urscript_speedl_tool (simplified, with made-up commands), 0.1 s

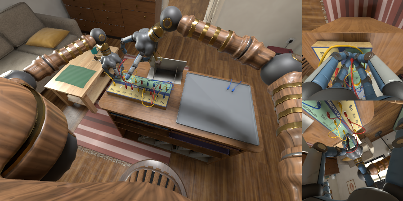R -104 438 579, -63 74 23, -76 -65 0, 62, tips 0 -41 172, 146 0 157, 0 41 172, -146 0 157. L -233 659 647, 19 98 -8, -45 16 88, 5, tips 0 10 178, 13 0 179, 0 -14 178, -11 1 179. Base. Camera 722, 0 83 55, 100 0 0

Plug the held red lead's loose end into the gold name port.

right: speedl(in_tool([-0.037, -0.141, -0.181, 0.21, 0.01, 0.19]), a=5)
right: rq_move(175)
right: set_thumb([0.000, 0.000, 0.000])
right: set_index([0.000, 0.000, 0.000])
right: set_middle([0.000, 0.000, 0.000])
right: set_ring([0.000, 0.000, 0.000])
left: speedl(in_tool([-0.002, -0.003, -0.002, 0.00, 0.00, 0.00]), a=5)
left: rq_move(255)
left: set_thumb([0.000, 0.000, 0.000])
left: set_index([0.000, 0.000, 0.000])
left: set_middle([0.000, 0.000, 0.000])
left: set_ring([0.000, 0.000, 0.000])
set_base([0.000, 0.000, 0.00])
